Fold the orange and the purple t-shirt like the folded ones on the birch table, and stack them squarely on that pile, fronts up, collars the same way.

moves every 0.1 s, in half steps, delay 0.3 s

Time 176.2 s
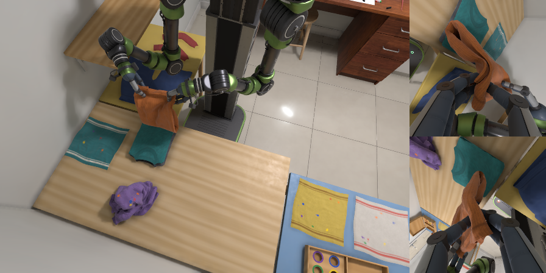C566 R431695395537588471477538590002t500486646i512505647m488504647e455715459 L465695386432574503428435474000t500514645i512496647m488497646e573715429

R500500500505506503500
R499500498509508503500 L499500498502502499500
R497500497511510503500 L499502496
R497502497512510505500 L496502495504502499500
R496502495514512504500 L495504497504502499500
R495504497514514506500 L493504498504502499500
R493504498516516505500 L494506500504502499500
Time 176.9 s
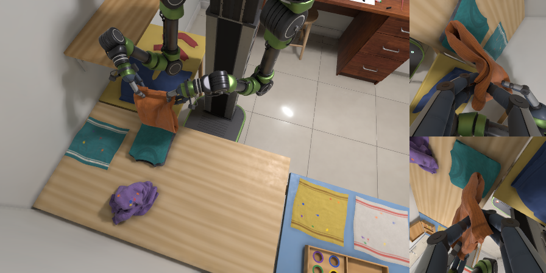C566 R430695395534590475481533592002t500486646i512505647m488504647e455715458 L464695385433574504428436474000t500514645i512496647m488497646e572716428

R491506499516516505500 L493506498504502499500
R491506499517516507500 L492508500504502499500
R492508500513512509500 L492508500506504498500
R490508503510506512500 L490510501506504500500
R489510504505502511500 L488510502506504500500
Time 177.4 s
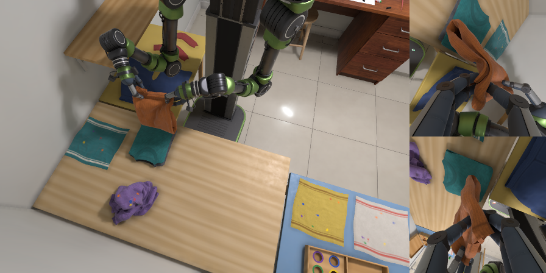C566 R429696394529594482490522597001t500486646i512505647m488504648e453714456 L463697385434574507427437473000t500514645i512496647m488497646e570716427

R487510504505502511500 L487510504506504500500
R487512506505502511500 L487510504506504500500
R487512506504502511500 L487512506506504500500
R487512506504502511500 L487512504506504500500
R487510506503502510500 L487510506
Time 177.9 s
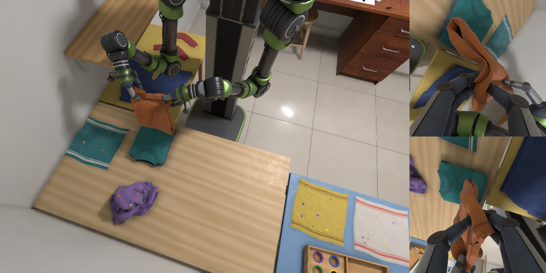C566 R426699394521597487493515599001t500486646i512505647m488504648e453714455 L460699385434574512426439472000t500514645i512496647m488497646e568716425

R489508505502502508500 L489508505504502501500
R491508505502502506500 L492508507
L495504506502502499500
L499502503
R501498502501500502500
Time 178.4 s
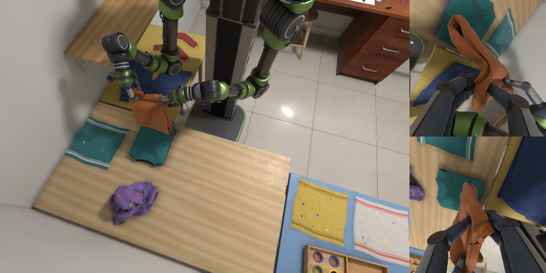C566 R423701395515598489493512599001t500486646i512505647m488504648e454715455 L457701386435574517425440471000t500514645i512496647m488497646e567716424

R501498502
hold
hold
hold
hold
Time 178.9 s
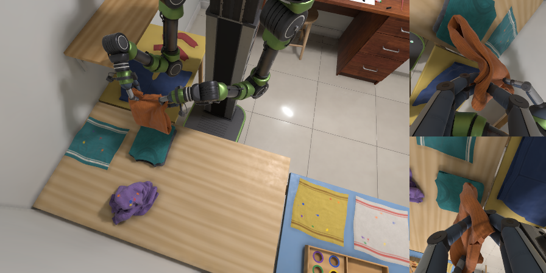C566 R422702395513599490493511599001t500486646i512505647m488504648e455715456 L456702386435574518425441472000t500514645i512496647m488497646e566716424

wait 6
B499500500
B490499500
B476498500
B464498500
B462498500
B472498500
hold
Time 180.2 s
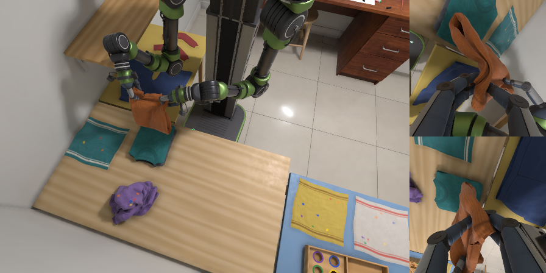C566 R423703398513599491493510599001t500486646i512505647m488504648e456715460 L457703389435574518425441471000t500514645i512496647m488497646e567716428

hold
hold
hold
hold
hold
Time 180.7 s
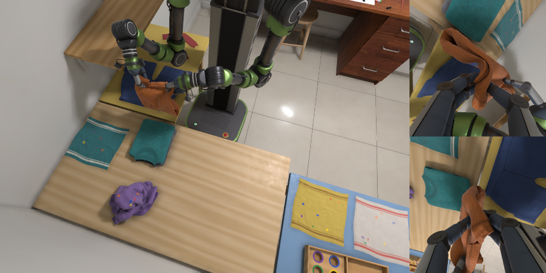C566 R427701412513599489493512599001t500486646i512505647m488504648e459715471 L461702402435574517425440472000t500514645i512496647m488497646e571716439

hold
hold
hold
hold
hold
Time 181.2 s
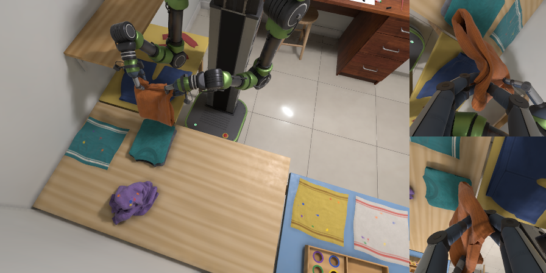C566 R427702411513599490493511599001t500486646i512505647m488504648e459715470 L461702401435574517425440472000t500514645i512496647m488497646e571716438

hold
L503498503
hold
hold
hold
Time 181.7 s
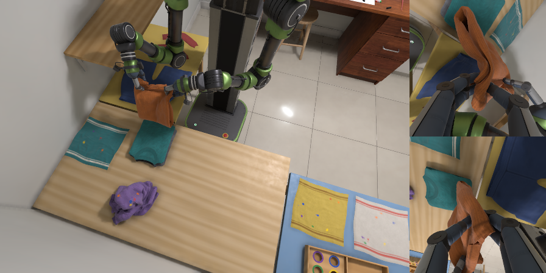C566 R426702410513599490493511599001t500486646i512505647m488504648e459715470 L460702401435574518425441472000t500514645i512496647m488497646e571716438

hold
hold
hold
hold
hold
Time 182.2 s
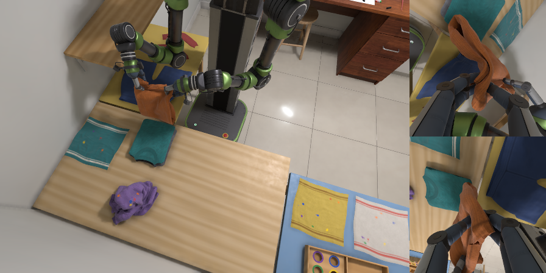C566 R426702410513599490493511599001t500486646i512505647m488504648e459715470 L460702400435574518425441472000t500514645i512496647m488497646e571716438

hold
hold
hold
hold
hold
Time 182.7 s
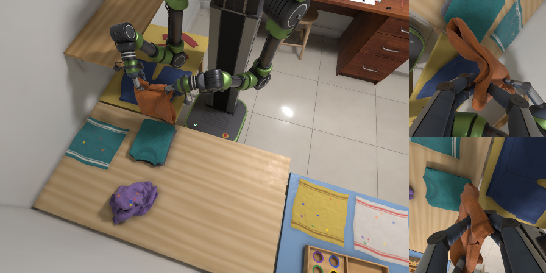C566 R426702410513599490493511599001t500486646i512505647m488504648e459715470 L460702401435574518425441472000t500514645i512496647m488497646e571716438

hold
hold
hold
R502502499499494504500 L502502499
R502506499500490506500 L502506499502500499500
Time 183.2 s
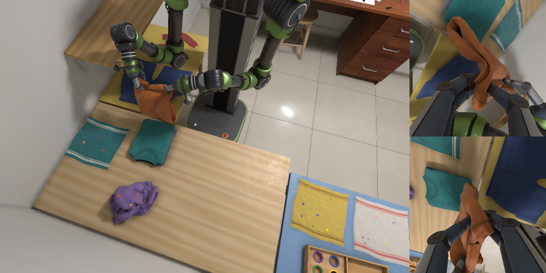C566 R427702410513599490493511599001t500486646i512505647m488504648e459715470 L460702401435574518425441472000t500514645i512496647m488497646e571716438

R499512498499482511500 L500510500504500499500
R499514498500480513500 L500514500506500498500
R499516498498476513500 L499516498506500498500
R500516500498476513500 L499516498
R500514500498478513500 L499512498504500499500
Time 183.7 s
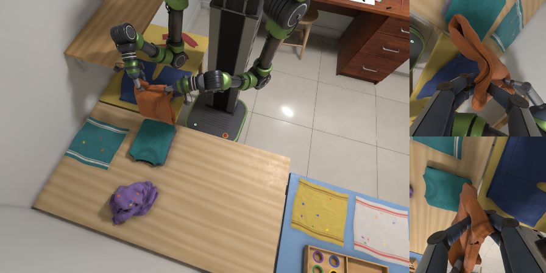C566 R426703410511599490488511599001t500486646i512505647m488504648e460715471 L460703400435574518425441471000t500514645i512496647m488497646e571716438

R502510499499482511500 L502510499
R502506499 L502506499
R502502499499494504500t500524488
hold
R501498502
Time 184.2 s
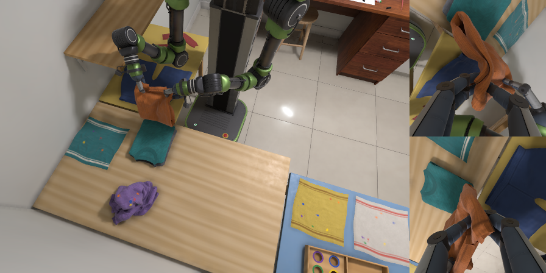C566 R426706409503599490471510595001t500486646i512505647m488504648e462715472 L460706400436574521424443469000t500514645i512496647m488497646e571716438

R501498502500500500500
hold
hold
hold
hold
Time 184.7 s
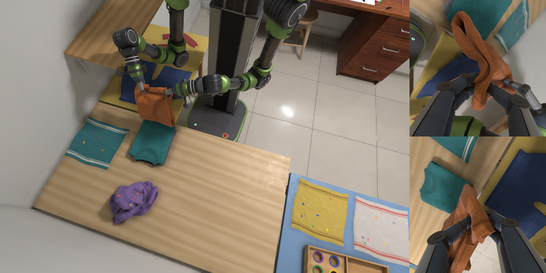C566 R426707409502600490468510594001t500486646i512505647m488504648e462715472 L460707400436574521424443469000t500514645i512496647m488497646e571716438

hold
hold
hold
hold
R501500502
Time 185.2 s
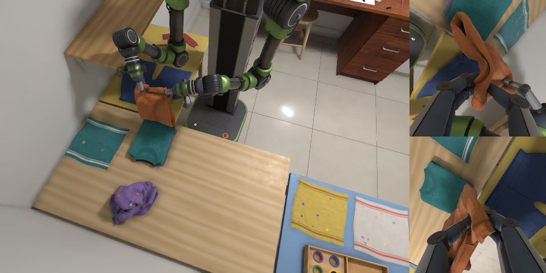C566 R426707409502600490468510594001t500486646i512505647m488504648e462715472 L460707400436574521424443469000t500514645i512496647m488497646e571716438

hold
Re509490508 L503500501e503490503
Re512482513 Le508480504
R503500501e519474519 Le511472507
Re522470523 L503500503502500499500e513468509
Re524464524 Le514462510
Re527458525 L503500501e514456510
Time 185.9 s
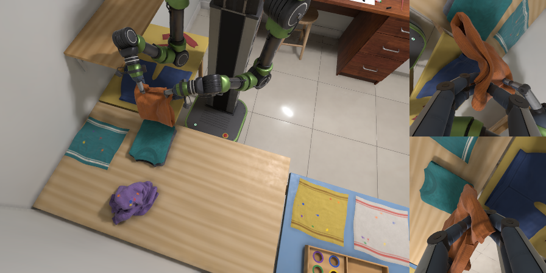C566 R426707409502600490468510594001t500486646i512505647m488504648e463714473 L459707400436574521424443469000t500514645i512496647m488497646e571714439

Re527454527 Le516452512
Re527450527 Le516450512
Re527448527 Le516448512
Re527446525 Le514446510
Re524446524 Le513446509
